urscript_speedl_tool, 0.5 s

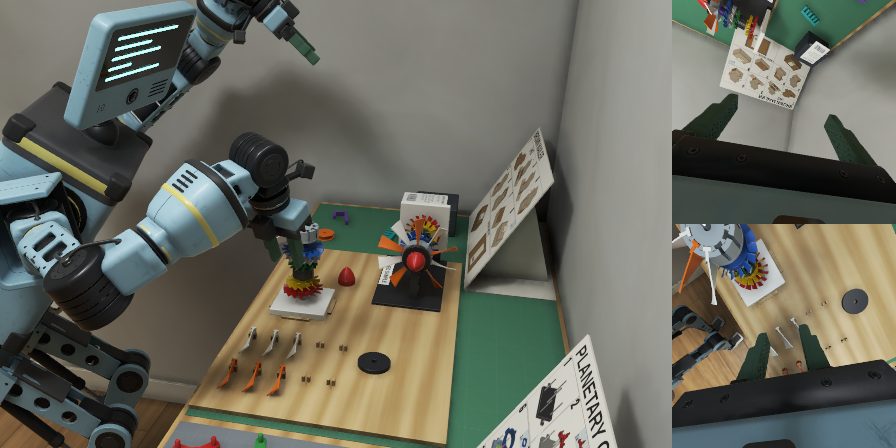R -77 514 1056, 17 94 30, 87 0 -50, 38. L -51 236 1483, 70 71 8, -11 0 99, 110. Base. Camera 1503, 1 39 92, 100 -2 0

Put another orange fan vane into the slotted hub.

speedl(in_tool([-0.192, 0.070, 0.112, 0.16, 0.01, -0.42]), a=5) # right
rq_move(167) # right
speedl(in_tool([0.000, 0.000, 0.000, 0.00, 0.00, 0.00]), a=5) # left
rq_move(0) # left
set_base([0.000, 0.000, 0.000])
